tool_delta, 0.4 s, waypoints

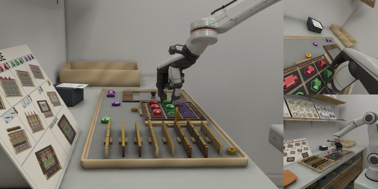R 104 278 1091, -2 100 3, -54 -4 84, 24, tips 21 35 176, 22 96 179, 9 64 99, -14 60 89, -31 57 78. Base. Camera 332, 0 23 97, 100 -2 0

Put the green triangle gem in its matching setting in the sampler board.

R502500481500500500501t500500500i500500500m500500504r500499503l500500503 B500500500
